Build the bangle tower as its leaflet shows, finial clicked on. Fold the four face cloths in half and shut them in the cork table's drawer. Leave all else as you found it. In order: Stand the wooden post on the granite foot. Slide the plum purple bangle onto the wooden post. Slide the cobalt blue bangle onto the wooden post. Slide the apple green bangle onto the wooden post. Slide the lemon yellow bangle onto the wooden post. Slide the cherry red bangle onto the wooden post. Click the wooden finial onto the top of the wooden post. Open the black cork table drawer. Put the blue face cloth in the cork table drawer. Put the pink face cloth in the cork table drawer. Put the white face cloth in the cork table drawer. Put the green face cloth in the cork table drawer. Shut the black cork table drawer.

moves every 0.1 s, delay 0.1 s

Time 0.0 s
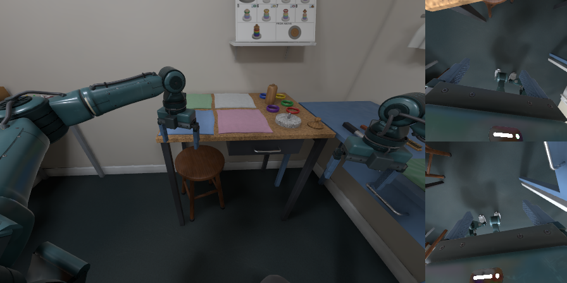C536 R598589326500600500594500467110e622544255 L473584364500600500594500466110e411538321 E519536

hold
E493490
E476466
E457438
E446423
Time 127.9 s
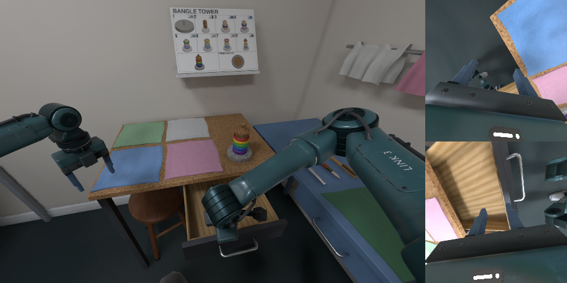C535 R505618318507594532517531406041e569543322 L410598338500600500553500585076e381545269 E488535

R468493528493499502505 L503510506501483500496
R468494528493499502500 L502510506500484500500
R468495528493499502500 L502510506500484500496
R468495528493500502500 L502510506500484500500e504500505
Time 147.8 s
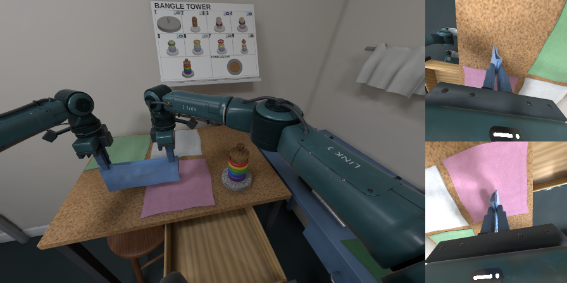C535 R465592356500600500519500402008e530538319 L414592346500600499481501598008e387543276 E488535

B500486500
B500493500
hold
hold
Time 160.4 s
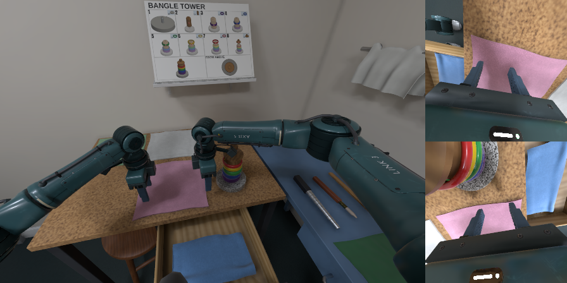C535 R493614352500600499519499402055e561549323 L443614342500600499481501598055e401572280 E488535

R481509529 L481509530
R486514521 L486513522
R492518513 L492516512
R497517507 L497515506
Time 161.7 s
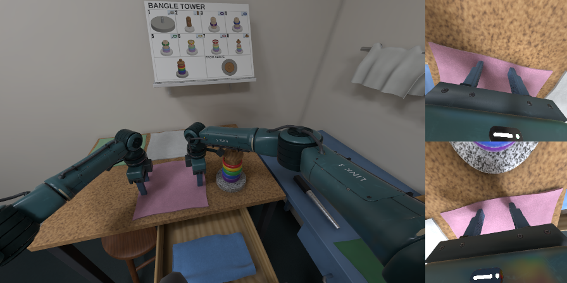C535 R487625363500600500519500402055e548555322 L436624353500600500481500598055e406573284 E488535

R500505501
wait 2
R500504501500500500490 L500504501500500500490
R500504501500500500490 L500504501500500500490
R500504501500500500490 L500504500500500500490
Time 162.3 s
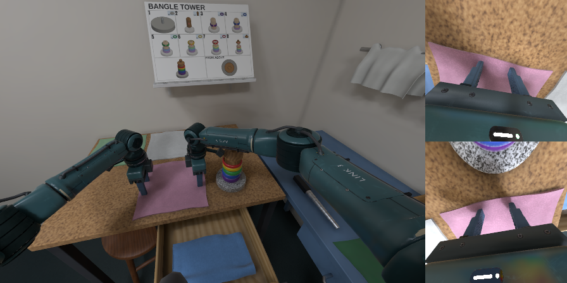C535 R487625363500600500519500402050e547555322 L436624353500600500481500598049e406573284 E488535

R500504500
R500504500500500500490 L500504499499501500493
R500504500500500500490
R500504500500500500503
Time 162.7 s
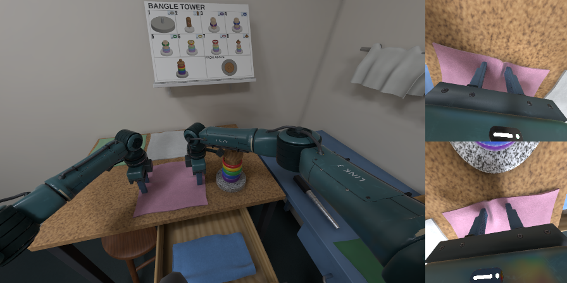C535 R486625363500600500519500402036e547555322 L436624353500600500481500598038e406573284 E488535

hold
R501504500499500500490 L500504500499500500490
R501504500499500500490 L500504500499500500490
R500504500
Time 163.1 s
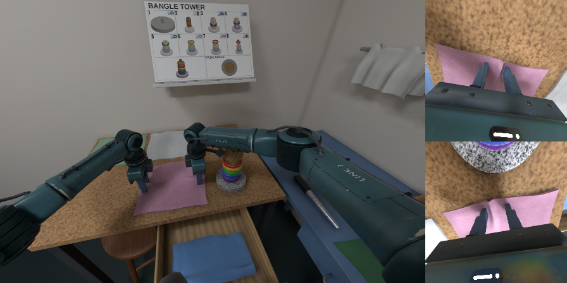C535 R486625363500600500519500402030e547555322 L436624353500600500481500598029e407573284 E488535

hold
R500504500500500500490 L500504499500500500492
R500504500500500500490
R501504500500500500496
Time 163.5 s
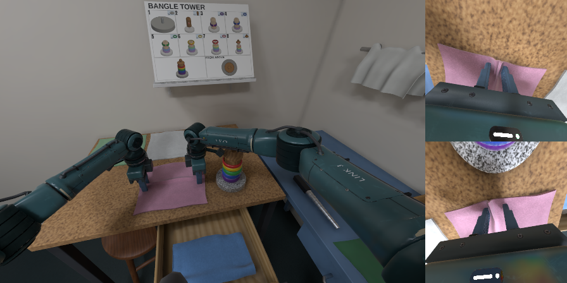C535 R486625363500600500519500402022e547555322 L436624353500600501481499598022e406573284 E488535

R501504500500500500503
R501504500500500499490 L499504499499500500491
R501504500499500499490
R501504500499500500490
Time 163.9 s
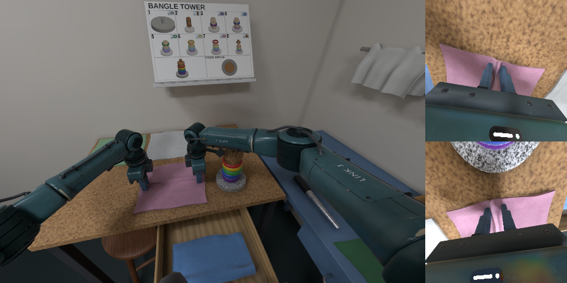C535 R486625363500600500519500402019e547555322 L436624353500600500481500598013e406573284 E488535

hold
R501504499500500500493 L500504500499500500494
R501505499500500499493
hold
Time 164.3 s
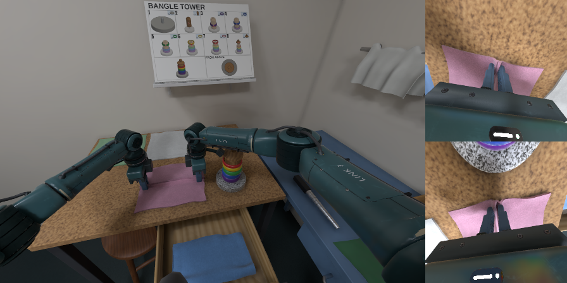C535 R486625363500600501519501402008e547555322 L436624353500600500481500598008e407573284 E488535

R500504499
hold
hold
L499504499500500500500
hold
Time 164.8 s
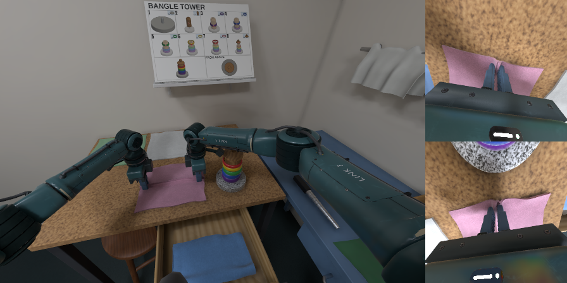C535 R486625363500600501519501402008e547555322 L436624353500600500481500598008e406573284 E488535

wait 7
R501505499
hold
hold
R500504499 L499505499
hold
hold
L499504499
R501505499
hold
R501504499
hold
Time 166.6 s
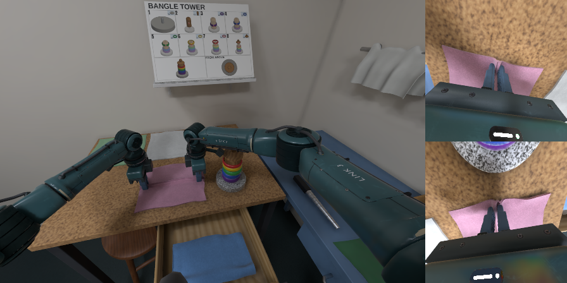C535 R486625363500600501519501402008e547555322 L436624353501600500481500598008e406573284 E488535

hold
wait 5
R500505500
hold
L499505499
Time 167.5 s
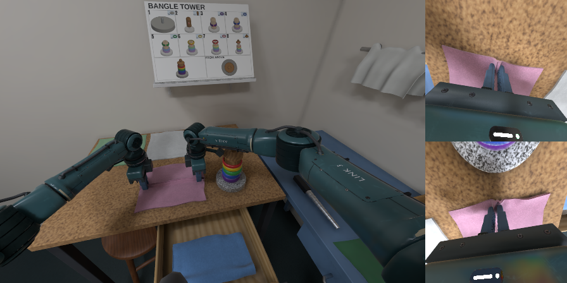C535 R486625363500600500519500402007e547555322 L436624353501600501481500598008e406573284 E488535

R501504499
hold
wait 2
R500505500 L499504499
hold
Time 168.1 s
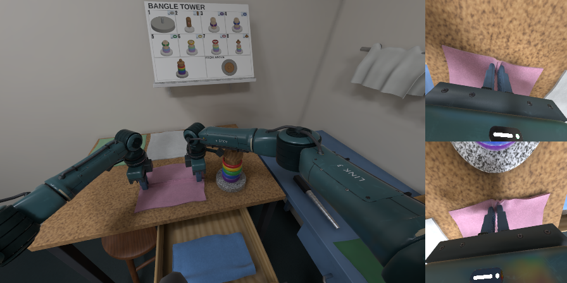C535 R486625363500600501519500402007e547555322 L436624353501600501481500598008e406573284 E488535

hold
hold
R501504500
L500505499
hold
hold
L499504499
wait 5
L499505499
hold
R500505500
hold
hold
R501498500 L500498500
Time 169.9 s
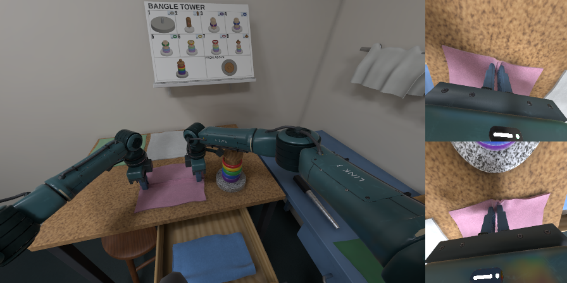C535 R486625363500600500519500402007e547555322 L436624353501600501481500598008e406573284 E488535

R501490500 L500491500
R501480500 L500480500
R500471500 L499471500
R500467500 L499468500
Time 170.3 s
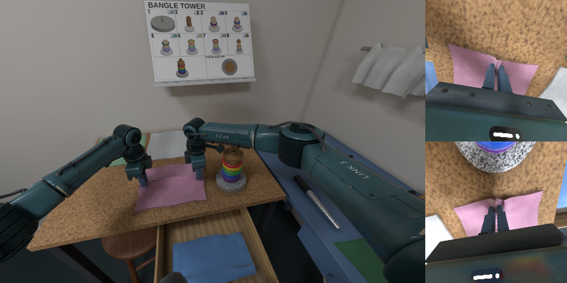C535 R487617363500600500519500402007e549551323 L436616353501600500481500598008e406570284 E488535

R500468500 L500469500
R501469500 L500468500
R501468500 L500468500
R501468500 L500469500
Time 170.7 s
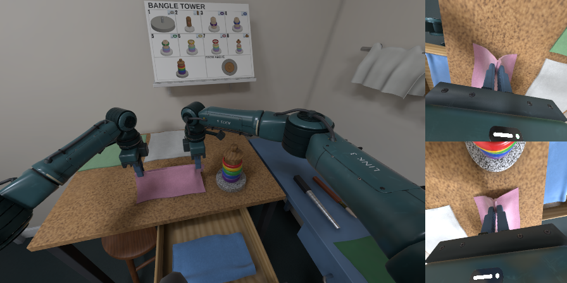C535 R487603363500600500519500402007e550544323 L436603353500600500481500598008e405565286 E488535

R502469499 L502470500e497478505
R507473494 L506473494e492476502
R512478487 L511478487e489477499
R517487481 L516487481e489483497
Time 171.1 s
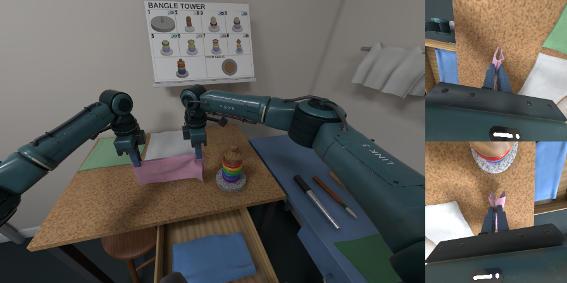C535 R489592360500600500519500402007e554538323 L439592350500600500481500598008e402556287 E488535

R519494478 L519493478e489487495
R521499476 L521499475e490490495
R521501476 L521501475e493495496
R521502476 L521502475499499500500
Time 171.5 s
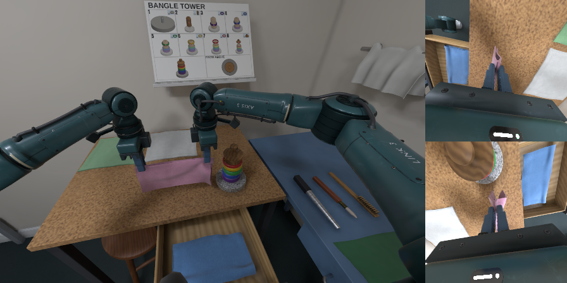C535 R498590350500600501519500402007e567537322 L447590340500600500481500598008e398552285 E488535

R521502476 L521502475e497499498
R521502476499499500500 L521502476e498496499
R521501475 L521501476e498496499
R521502475 L521502476
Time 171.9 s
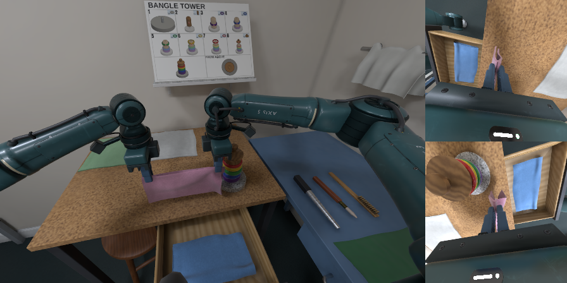C535 R506591340500600500520500402007e579538319 L456591330500600500480500598008e398551285 E488535

R521502476 L521503476
R521503477 L521504475
R520505477 L520505476
R517507481 L516506481
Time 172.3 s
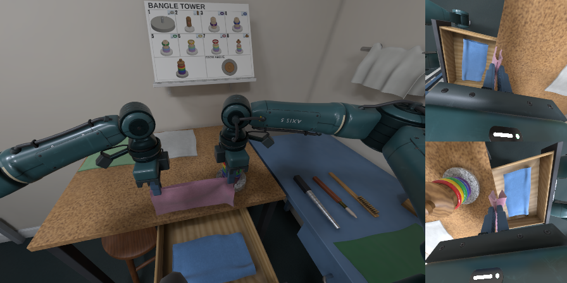C535 R515592330500600500520500402007e589538315 L465592319500600499480501598008e399553285 E488535

R513508485 L513508485e506511502
R511508488 L512509487e515539500
R511513488 L511514487e520555496
R510521489 L509521488500499501500e518548493
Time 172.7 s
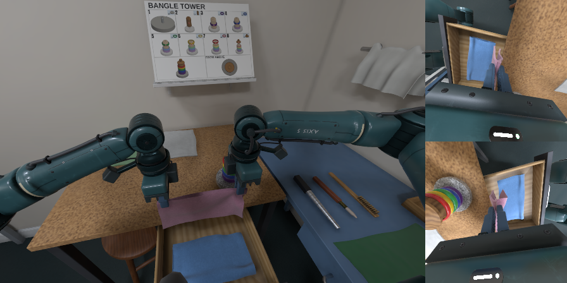C535 R520596324500600500520500402007e594540312 L470596313500600499480501598008e405566285 E488535

R507528492 L506527492500499501500e507526493
R503531496 L503531497e497509494
R500531500 L500532500
R500531501 L499532501
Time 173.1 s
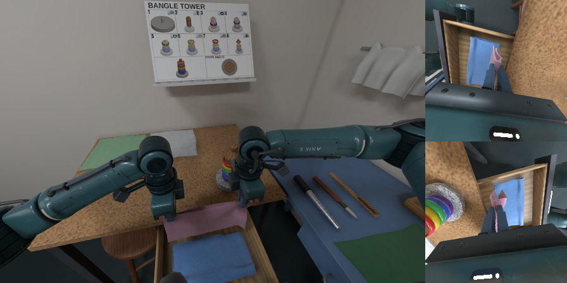C535 R522609322500600500520500402007e596546312 L472609311500600499479501598008e405574282 E488535

R500529501 L499529500
R500524500 L499525500
R500518500 L499519500
R500513500500500501500 L500513500
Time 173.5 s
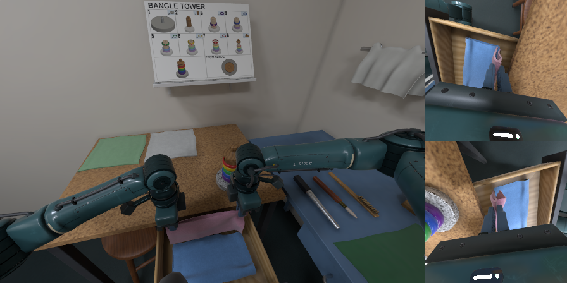C535 R522619322500600499520499402007e595551312 L472619312500600499479501598008e405579279 E488535

R500507501 L500507500
R500503500
hold
R500500500
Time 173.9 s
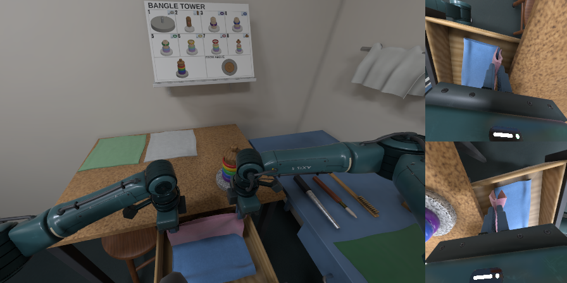C535 R522621322499600500520500402007e595552311 L472621312500600499479501598008e405579279 E488535

hold
hold
hold
hold
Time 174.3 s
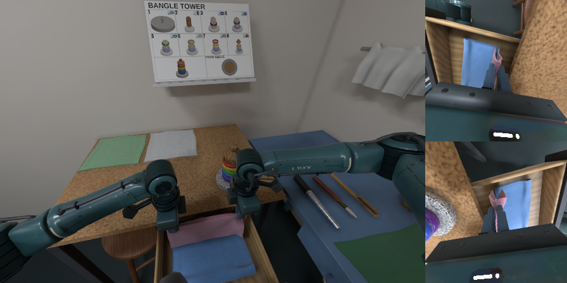C535 R522621322499600500520500402007e595552311 L472621312500600499479501598008e405579279 E488535

hold
hold
hold
hold
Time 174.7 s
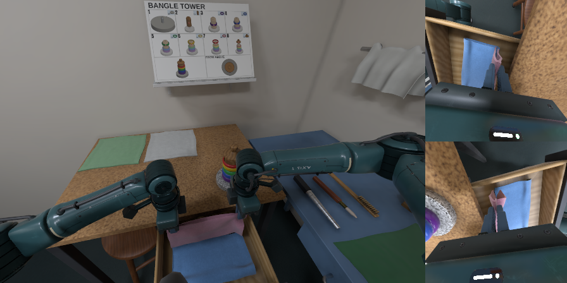C535 R522621322499600500520500402007e595552311 L472621312500600499479501598008e405579279 E488535

hold
hold
hold
hold
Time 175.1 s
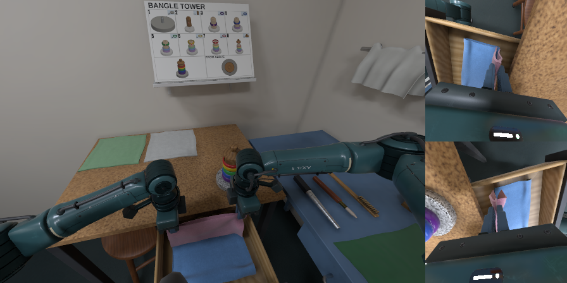C535 R522621322499600500520500402007e595552311 L472621312500600499479501598008e405579279 E488535

hold
hold
hold
L500501500
R500503500 L500504499
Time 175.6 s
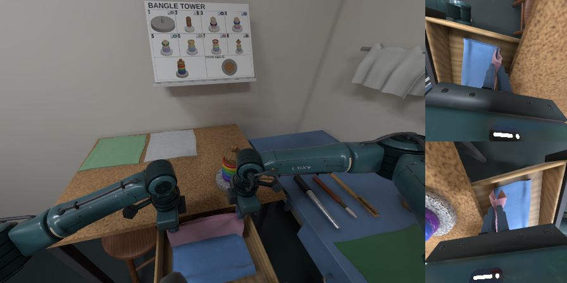C535 R522621322499600500520500402007e595552311 L472621312500600499479501598008e405579279 E488535

R500506499e498499501 L500507499
R501510498500499499500 L500510498
R501512497 L500513496
R502512493 L501512492501500500500
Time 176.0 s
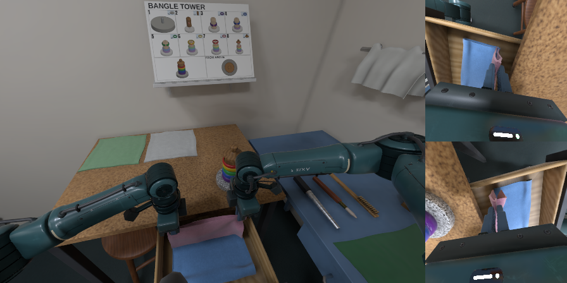C535 R522625321500600500521499402007e594553312 L472625311500600499479501598008e405581278 E488535

R503509490 L502509489
R504506487 L503506487
R504505486 L503505486
R504505486 L503506486
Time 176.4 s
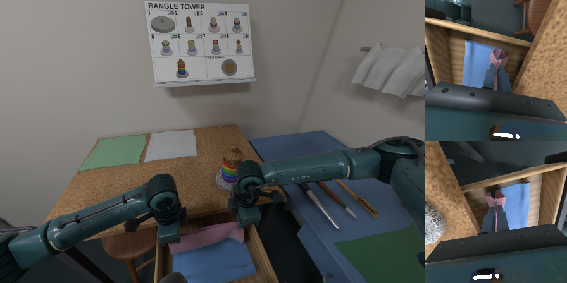C535 R523628317500600500521500402007e596555311 L473628306500600500479500598008e404584275 E488535

R503506486 L503507486e502513492
R503508487 L503508487e504517489
R503509488 L503509488e504516489
R503510489 L502509488e503513489
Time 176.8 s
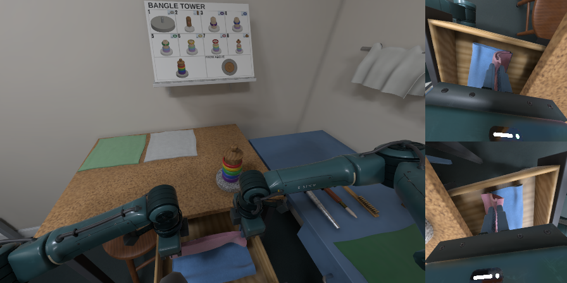C535 R524631311500600500521500402007e597557309 L474631301500600500479500598008e405589271 E488535

R503510489 L502510489e503512489
R503510489 L502511490e503511490
R503511490 L502511489e502511490
R503511490 L502511489e502510490
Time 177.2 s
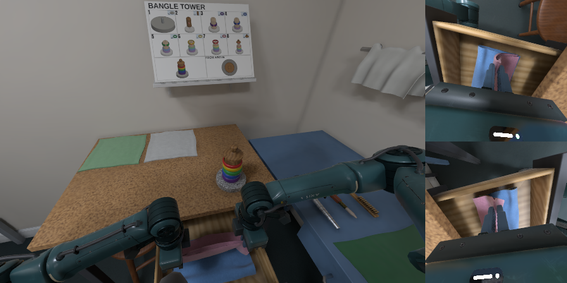C535 R525636307500600500521500402007e597559308 L475636296500600500479500598008e406595267 E488535

R502511489 L502511489e502509490
R502511489 L502511489e502509491
R503511490 L502511489e502509490
R503510490 L502511490e502508490
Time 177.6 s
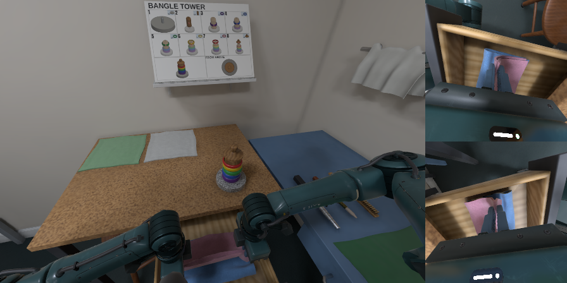C535 R526640302500600500521500402007e597562308 L476640291500600500479500598008e407598263 E488535

R503511490 L502511490e502507490
R502512490 L502512489e502507491
R502511490 L502511490e501507491
R502509491 L501510491e501506492
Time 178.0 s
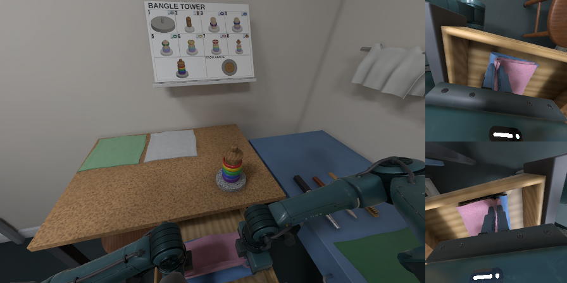C535 R527645298500600500521500402007e597565307 L477645287500600500479500598008e408601258 E488535

R502507493 L501508493e501505493
R502506495 L501506494
R501504496 L501503496
L500502498
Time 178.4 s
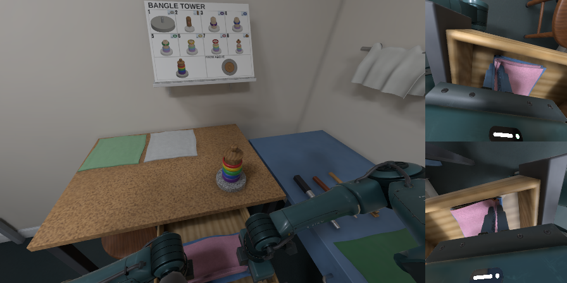C535 R528648295500600500521500402007e597567306 L478648284500600500479500598008e408603256 E488535

hold
hold
hold
R501499500500500500526 L500499500500500500524
hold
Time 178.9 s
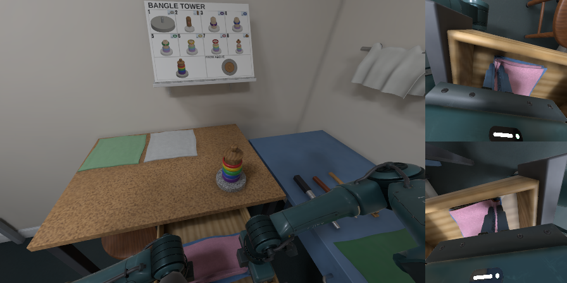C535 R528648295500600500521500402007e597567306 L478648284500600500479500598008e408603256 E488535

R500499500 L499499500
hold
hold
hold
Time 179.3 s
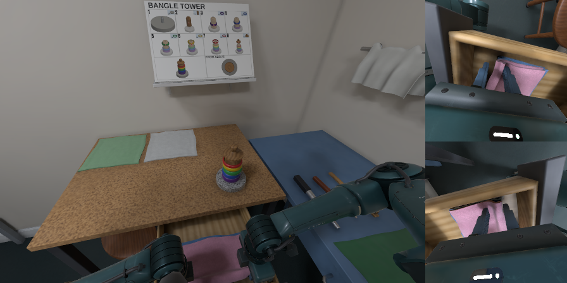C535 R528648295500600500521500402033e597567306 L478648284500600500479500598032e408603256 E488535

R501495498 L502495498e504502499
R501489496501500500500 L503489496499500501500e506505497
R501482497 L502481497e507504499
R500477500 L501476501e506502502
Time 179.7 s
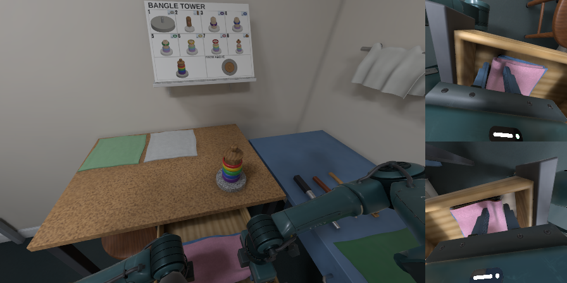C535 R528645294500600500521500402033e598565306 L478645283500600499479500598032e410604255 E488535

R498476507 L499476508e505499508
R497479514 L497479515
R496481519 L496481519
R495482520 L496482520
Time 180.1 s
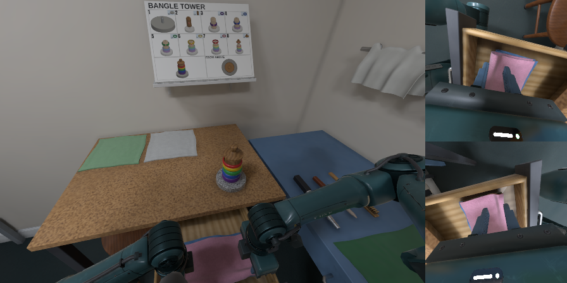C535 R528635297500600500521500402033e599560307 L477635287500600500479500598032e412603260 E488535

R495483521 L496483521
R495484521 L495484522
R495484521 L495484522
R495485520e497488505 L495484520
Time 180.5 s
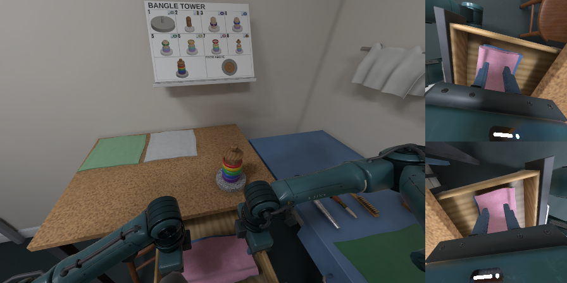C535 R525628306500600500521500402033e598555309 L476628296499600499479500598032e413599266 E488535

R497490512 L497490512
R499496504
hold
hold
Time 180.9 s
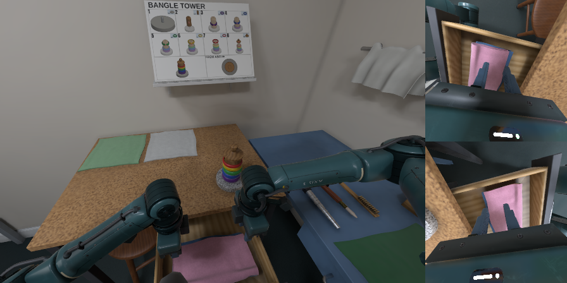C535 R524624311500600500521500402033e597553310 L474624300499600499479500598032e413598268 E488535

L497496507500502500504e497493506
L493490516500504501513e492482514
L489483526500505502500e487468523
L486480532500507503512e485458528
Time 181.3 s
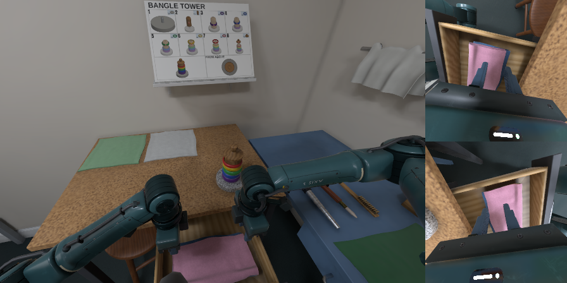C535 R524624311500600500521500402033e597553310 L473622305498600499483500599044e410591273 E488535

L485480536501510504500e486454527
L485482538502512504507e491456524
L486486539503514505500e498467518
L487490538504515506506e503478513
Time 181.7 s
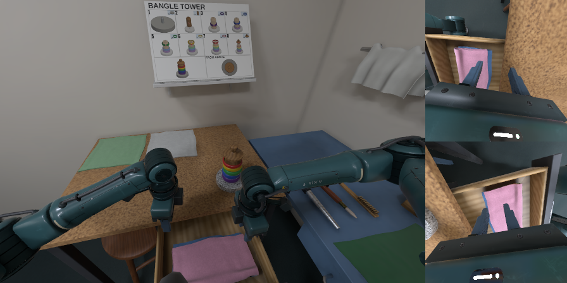C535 R524624311500600500521500402033e597553310 L466614320492600502499498600060e406573283 E488535

L490493536504516506500e506483511
L491495535504516506505e506485510
L491497534505516507500e506486509
L491497533505516507506
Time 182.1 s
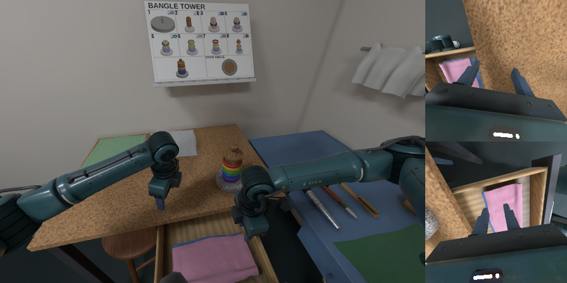C535 R524624311500600500521500402033e597553310 L462611336484598511522493597071e409566288 E488535

L492497532505516507500
L492497532505515506505
L492498532505515506500
L492498532505516506505
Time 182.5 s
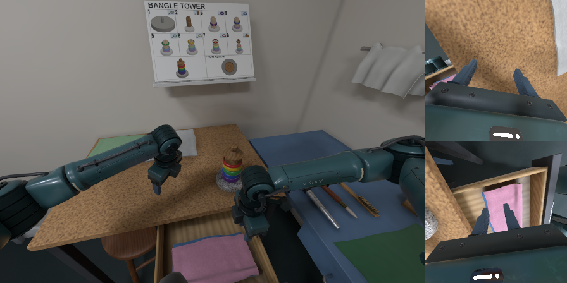C535 R524624311500600500521500402033e597553310 L459610350478595522545490589082e412562291 E488535

L493499531505516507500
L493499531505516507505
L494499531505516506500
L493499531505516506505e505492504
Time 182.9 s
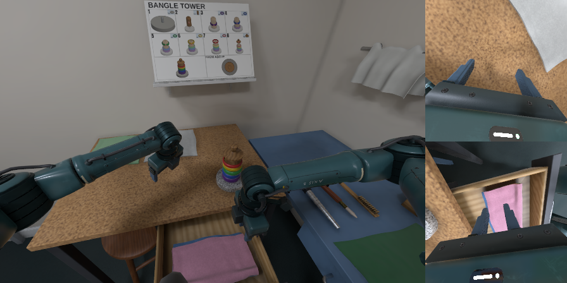C535 R524624311500600500521500402033e597553310 L456609363475591534565490575092e415560292 E488535

L493499531505516506500
L494499532505516506505
L494501532505516507500
L494502531505515507505
